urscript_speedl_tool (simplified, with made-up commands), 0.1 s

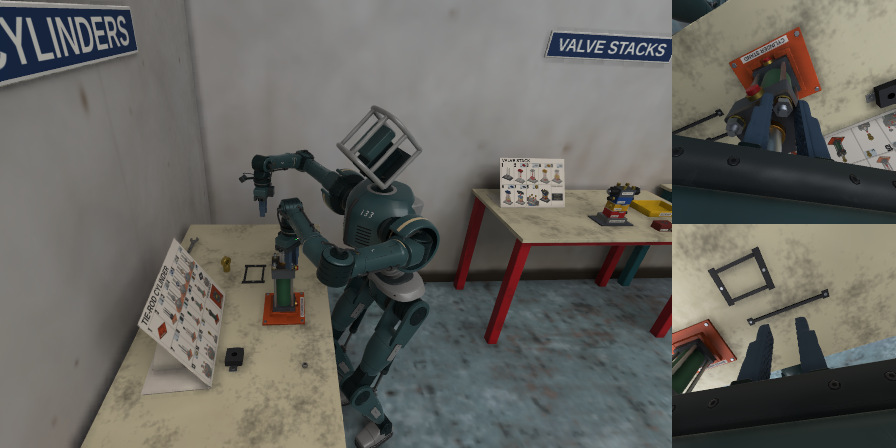R -262 718 1378, -1 100 0, 5 0 100, 25. L -112 739 1052, 1 100 0, -53 0 -85, 24. Base. Camera 967, 2 48 88, 100 -5 0

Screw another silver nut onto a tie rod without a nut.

right: speedl(in_tool([0.000, 0.000, 0.000, 0.00, 0.00, 0.00]), a=5)
right: rq_move(197)
left: speedl(in_tool([0.000, -0.002, -0.005, -0.06, 0.04, -2.21]), a=5)
left: rq_move(200)
set_base([0.000, 0.000, 0.00])
